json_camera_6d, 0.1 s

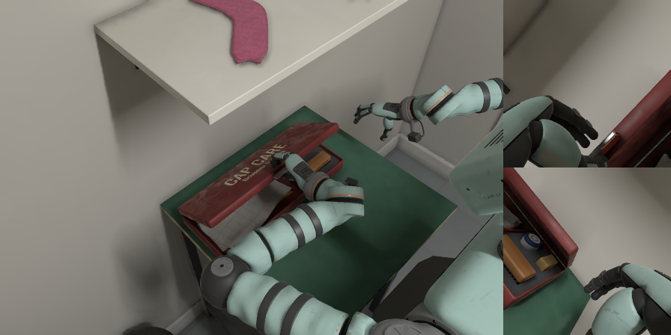R 316 -104 1100, -17 50 85, -78 -60 20, 69, tips 12 -2 104, 17 80 105, 3 81 105. L 71 4 983, -42 12 90, 53 84 13, 20, tips 12 -23 105, 18 -55 106, 3 -56 105. Base. Camera 919, -4 -64 -77
{"right": {"position": [0.316, -0.104, 1.100], "rotation": [-0.607, 0.627, -0.489, -0.777, -0.598, 0.198], "gripper": 0.069, "thumb": [0.012, -0.002, 0.104], "index": [0.017, 0.080, 0.105], "middle": [0.003, 0.081, 0.105]}, "left": {"position": [0.071, 0.004, 0.983], "rotation": [0.737, -0.535, 0.413, 0.533, 0.836, 0.131], "gripper": 0.020, "thumb": [0.012, -0.023, 0.105], "index": [0.018, -0.055, 0.106], "middle": [0.003, -0.056, 0.105]}, "base": [0.000, 0.000, 0.000]}

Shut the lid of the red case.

{"right": {"position": [0.316, -0.105, 1.100], "rotation": [-0.607, 0.627, -0.488, -0.777, -0.597, 0.198], "gripper": 0.069, "thumb": [0.012, -0.002, 0.105], "index": [0.017, 0.080, 0.105], "middle": [0.003, 0.080, 0.105]}, "left": {"position": [0.087, 0.039, 1.001], "rotation": [0.736, -0.536, 0.413, 0.488, 0.844, 0.224], "gripper": 0.020, "thumb": [0.012, -0.023, 0.105], "index": [0.018, -0.055, 0.105], "middle": [0.004, -0.055, 0.106]}, "base": [0.000, 0.000, 0.000]}
